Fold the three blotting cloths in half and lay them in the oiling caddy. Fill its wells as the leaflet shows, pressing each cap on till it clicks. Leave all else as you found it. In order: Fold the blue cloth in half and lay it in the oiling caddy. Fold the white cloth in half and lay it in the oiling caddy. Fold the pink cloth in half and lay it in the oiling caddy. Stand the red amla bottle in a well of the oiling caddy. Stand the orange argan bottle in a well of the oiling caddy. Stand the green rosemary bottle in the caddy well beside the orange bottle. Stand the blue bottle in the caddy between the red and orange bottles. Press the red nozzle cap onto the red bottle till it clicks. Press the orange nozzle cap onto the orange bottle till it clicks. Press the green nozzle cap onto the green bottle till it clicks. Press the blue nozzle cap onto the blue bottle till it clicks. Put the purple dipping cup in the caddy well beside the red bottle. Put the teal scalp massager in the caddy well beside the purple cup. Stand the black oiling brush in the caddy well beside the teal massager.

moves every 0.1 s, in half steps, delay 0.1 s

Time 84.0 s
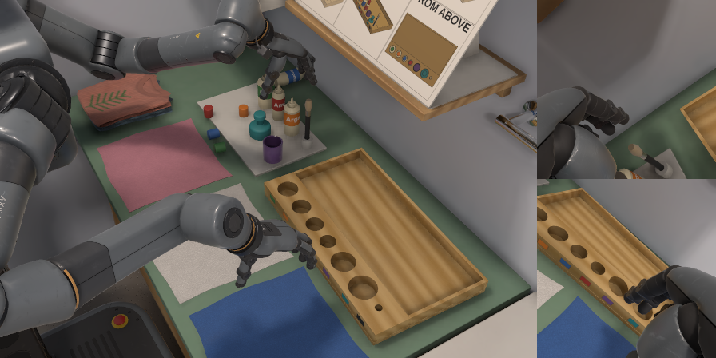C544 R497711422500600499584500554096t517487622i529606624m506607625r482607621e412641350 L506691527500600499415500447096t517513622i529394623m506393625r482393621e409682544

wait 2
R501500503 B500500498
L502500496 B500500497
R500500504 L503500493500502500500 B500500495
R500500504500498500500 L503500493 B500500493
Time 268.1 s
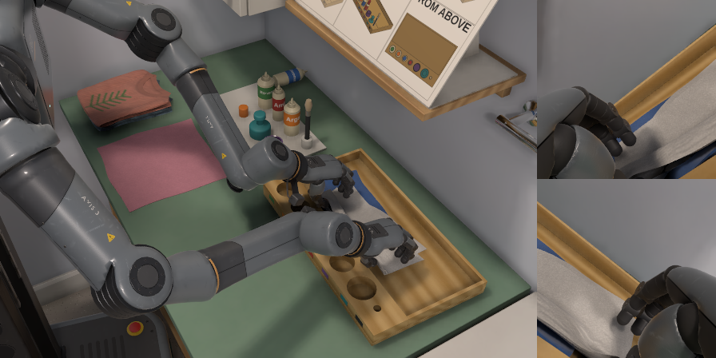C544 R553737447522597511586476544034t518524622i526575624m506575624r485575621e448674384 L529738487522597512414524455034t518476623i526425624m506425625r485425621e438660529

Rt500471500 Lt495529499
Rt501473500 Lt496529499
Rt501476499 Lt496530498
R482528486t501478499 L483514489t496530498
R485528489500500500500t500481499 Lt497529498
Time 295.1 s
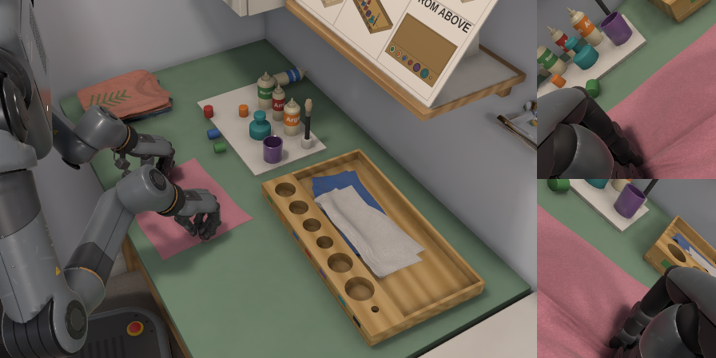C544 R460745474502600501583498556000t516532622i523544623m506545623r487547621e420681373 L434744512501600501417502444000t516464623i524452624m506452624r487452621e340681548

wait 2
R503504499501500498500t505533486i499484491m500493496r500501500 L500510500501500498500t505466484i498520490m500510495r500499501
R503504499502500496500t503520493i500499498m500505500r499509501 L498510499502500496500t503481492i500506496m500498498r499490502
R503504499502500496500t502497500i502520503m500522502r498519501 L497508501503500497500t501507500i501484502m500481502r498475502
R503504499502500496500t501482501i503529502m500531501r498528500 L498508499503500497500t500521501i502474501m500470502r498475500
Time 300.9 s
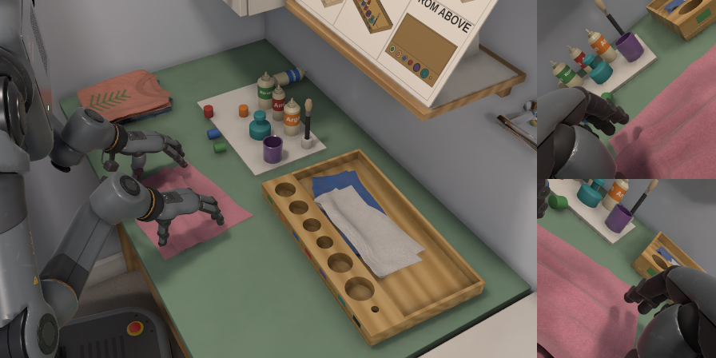C544 R454740470512599508582486556096t517487622i529607623m506607625r482607621e413677366 L433739511512599508418514445096t517513622i529394623m506393625r482393621e337679549

R500506500 L500506500
R500504500 L500504500
hold
hold
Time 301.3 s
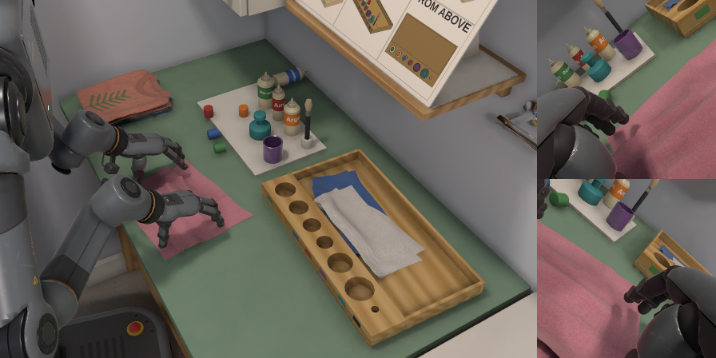C544 R454741470512599508582486556096t517487622i529607623m506607625r482607621e412678366 L433741511511599508418514444096t517513622i529394623m506393625r482393621e337679548

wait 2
R500502500 L499500497
L498502495
R500502500 L497504492
R500504500 L499504493
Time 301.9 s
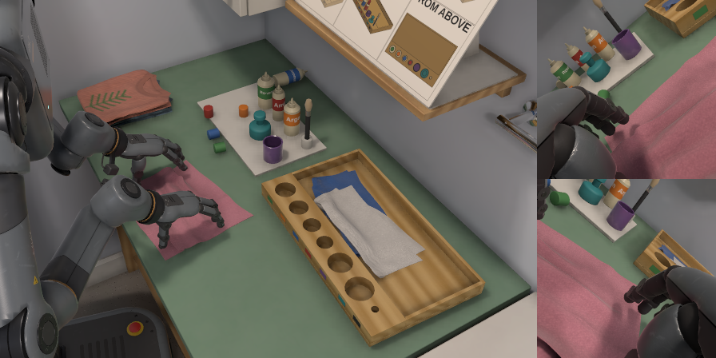C544 R454741470512599508582486556096t517487622i529607623m506607625r482607621e412678366 L433741510512599508418514445096t517513622i529394623m506393625r482393621e337680548

R500506500 L498504495
R500508500 L499506497
R500508500 L500508500
R500506500 L500508500
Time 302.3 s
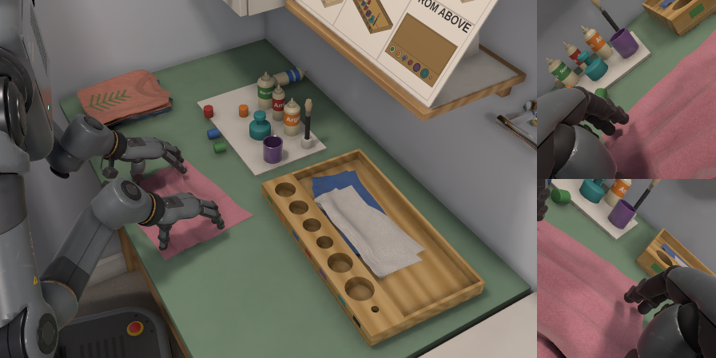C544 R454743470512599508582486556096t517487622i529607623m506607625r482607621e412678366 L432742509511599508418514445096t517513622i529394623m506393625r482393621e337680547

R500506500 L500506500
L500506500
R500504500 Lt500499500
L499506502
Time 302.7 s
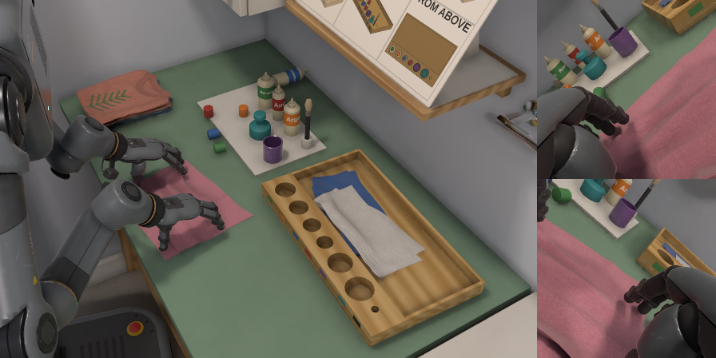C544 R454743470512599508582486556096t517487622i529607623m506607625r482607621e412678367 L432743509511599507418513445096t517513622i529394623m506393625r482393621e338680547

hold
hold
Rt501500500 Lt501498501
hold
hold
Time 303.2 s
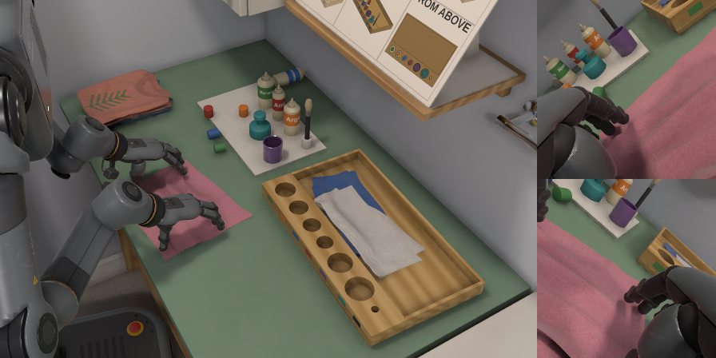C544 R454744470512599508582486556096t517487622i529607623m506607625r482607621e412678367 L432743509511599507418513444096t517514621i529394623m506393625r482393621e338680547

R498504499 L498506499t501498501
R497504497 L494506498t501497501
R495504496 L493506497
R493504495 L491506496
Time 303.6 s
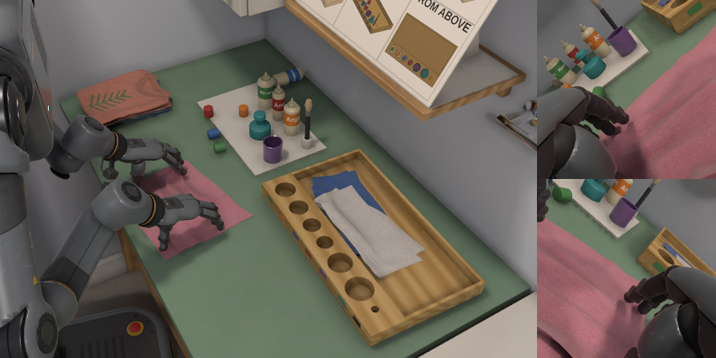C544 R454744470512599508582486556096t517488622i529607623m506607625r482607621e412678367 L432743509511599507418513445096t517512622i529394623m506393625r482393621e337680547

R490504494 L488506493t501500500
R488504493t501497499 L486506492
R488506493 L484508491t501504499
R488506493t501495498 L482508491t501506498
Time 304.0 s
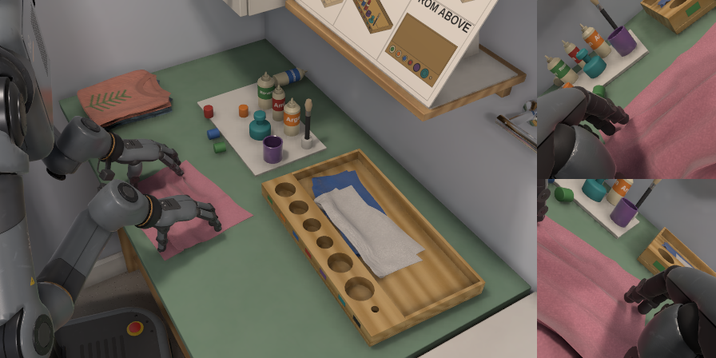C544 R452743469512599508582486556096t517491623i529607623m506607625r482607621e411678366 L430743508511599507418513444096t517506624i529394623m506393625r482393621e336680547

R487506490t501494497 L481508488t501510497
R487506490t501493497 L479510487t501512496e497498501
R487504490t501492497 L481510488t501514495
R488504493t501492497 L480510490t501514495
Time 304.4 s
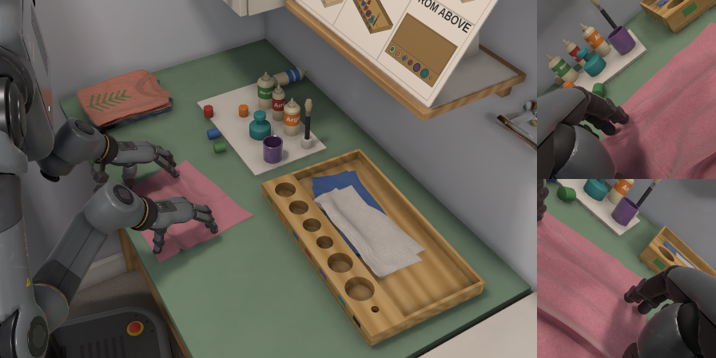C544 R451744467512599508582486556096t517489622i529607623m506607625r482607621e409677365 L428743506511599507418513444094t517504624i529394623m506393625r482393621e335679547

R490504494 L482510491
R490504494 L485508494
R492504494t500496498 L487506495t501506498
L489506495t501503499
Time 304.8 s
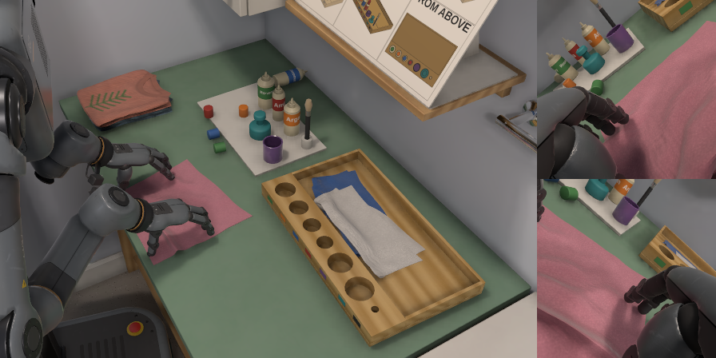C544 R449744466512599508582486556096t518485621i529607623m506607625r482607621e408676364 L425743505511599507418513444096t518512621i529394623m506393625r482393621e334679546

R494502498 Lt500501500
Rt500498499 L494506498t500500501
Rt500499499 Lt500499501
Lt500499501
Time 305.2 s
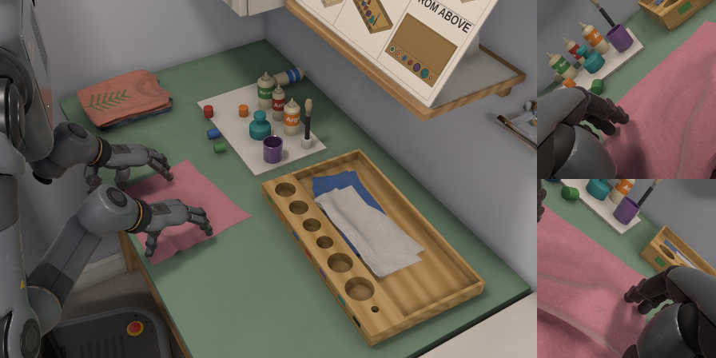C544 R448744466512599508582486556096t517484620i529607623m506607625r482607621e408676363 L425743504511599507418513444096t518510622i529394623m506393625r482393621e334678546

Rt499499499 Lt501498501
hold
R501502498 Lt500499500
Lt500499500
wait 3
Rt498499499
hold
hold
Rt499499500
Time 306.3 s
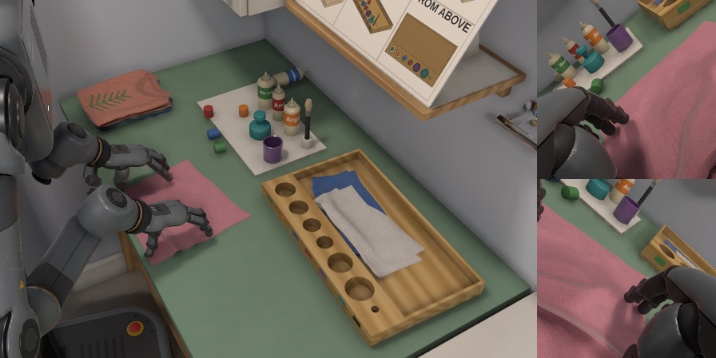C544 R448744466512599508582486556096t516483619i529607623m506607625r482607621e408676363 L424743504511599507418513444096t518508623i529394623m506393625r482393621e334678546

Lt499500499
Rt499499500
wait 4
L499502502
L499498502
Rt500501500 L499494502
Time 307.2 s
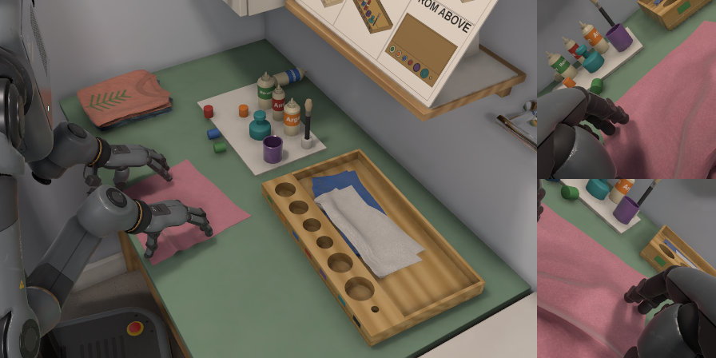C544 R448744466512599508582486556096t516483619i529607623m506607625r482607621e408676363 L424743504511599507418513444096t518509622i529394623m506393625r482393621e334678546

Rt500501500 L500488500t500501501
Rt500501500 L500486500500500500500t500504501
L502486501498500504500t500504500
L507488505498500506500
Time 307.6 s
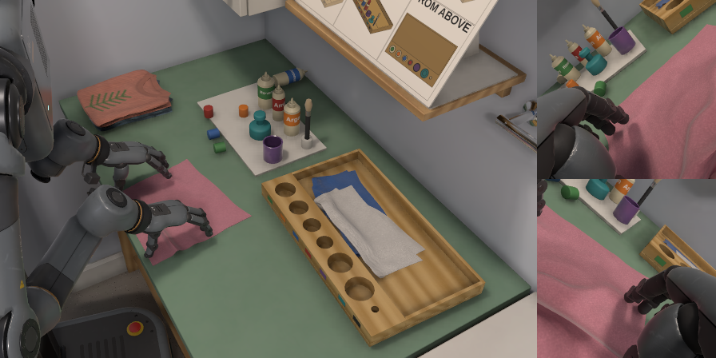C544 R448744466512599508582486556096t516483619i529607623m506607625r482607621e408676363 L424741504511599507418514444096t517509622i529394623m506393625r482393621e333678546

L513490510495500507500
L519490512494500508500
L521490513494500508500
L520492515494500508500
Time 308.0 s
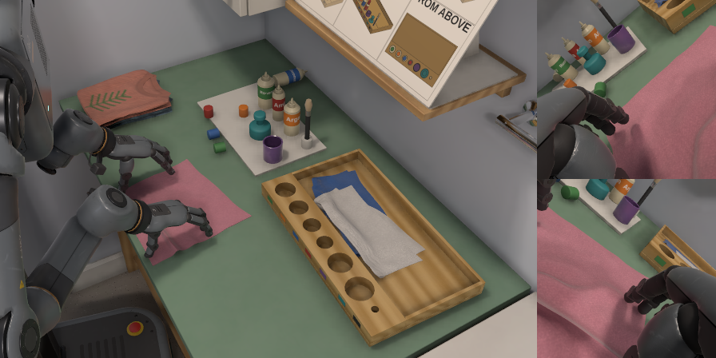C544 R448744466512599508582486556096t516483619i529607623m506607625r482607621e408676363 L427738506506600504417507444096t517513622i529394623m506393625r482393621e334678546

L520496515494500508500
L520498515494500508500
L520500515494500508500
L520504515494498508500
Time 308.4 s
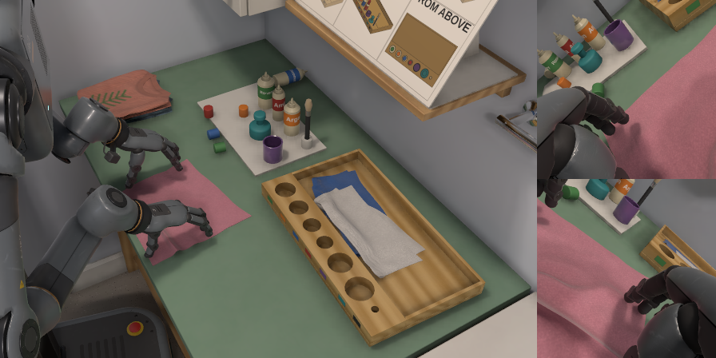C544 R448744466512599508582486556096t516483619i529607623m506607625r482607621e408676363 L431737509499600499417499444096t517513622i529394623m506393625r482393621e337680547

L520504515494498508500e523508507
L520506515494500508500
L515508511494500508500
L510510508495500507500
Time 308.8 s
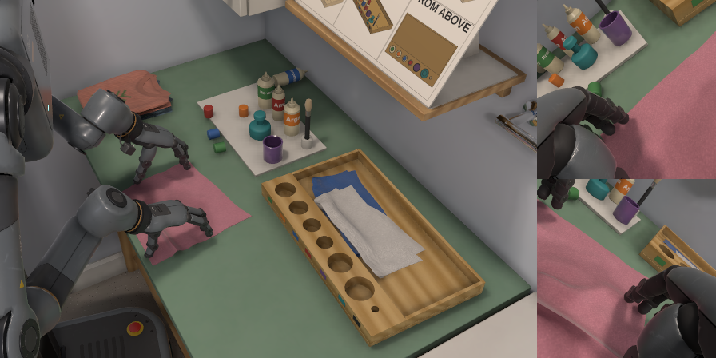C544 R448744466512599508582486556096t516483619i529607623m506607625r482607621e408676363 L435739512492600495418491444096t517513622i529394623m506393625r482393621e341682548

L505510504498500506500
L502512501499500502500
L500514500
L500512500
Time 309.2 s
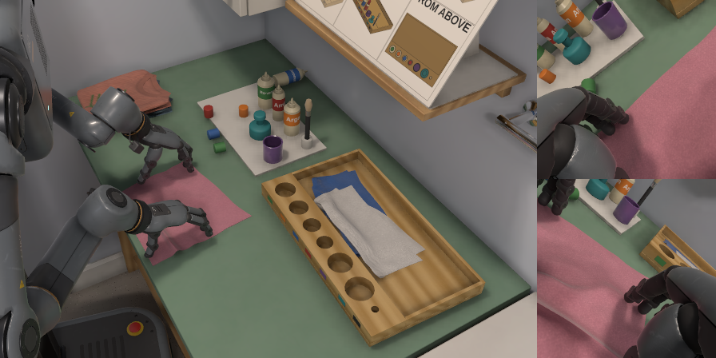C544 R448744466512599508582486556096t516483619i529607623m506607625r482607621e408676363 L436741513488599492418486444096t517513622i529394623m506393625r482393621e343683548

L500508500
L500506500
Rt501500500 Lm500499500
hold
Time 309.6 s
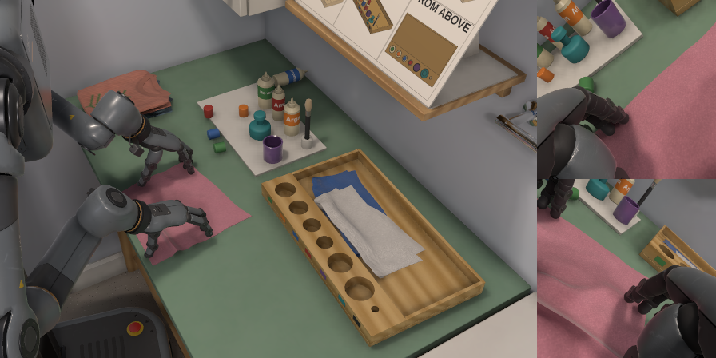C544 R448744466512599508582486556096t516483619i529607623m506607625r482607621e408676363 L436742513489599493418487444096t517513622i529394623m506394624r482393621e343683548

Lm500498500
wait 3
L502504501
L503504503m500497500
L505504504
L508504506
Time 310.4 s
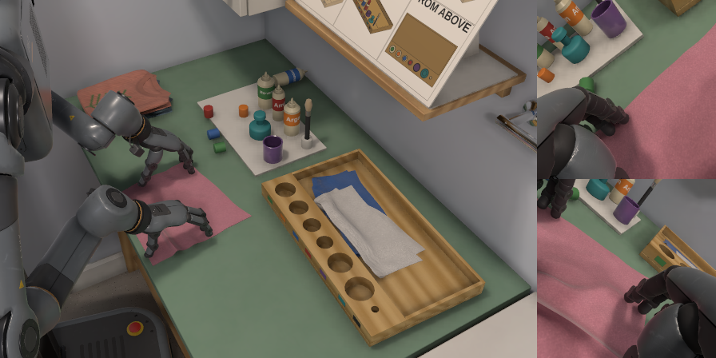C544 R448744466512599508582486556096t517483619i529607623m506607625r482607621e408676363 L436742513490599493418487444096t517513622i529394623m506394625r482393621e343683548

L512504507m500495500
L513504510m500493499
Rt500499500 L513504510
L513504510m500491499
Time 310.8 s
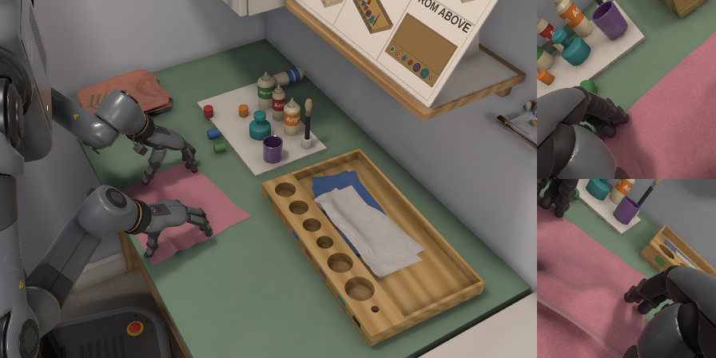C544 R448744466512599508582486556096t517484619i529607623m506607625r482607621e408676363 L438742514489599493418487444096t517513622i529394623m506397625r482393621e345683548

L513504510m500490499
L513504510
L513504510m500491498
L513506510m500491498
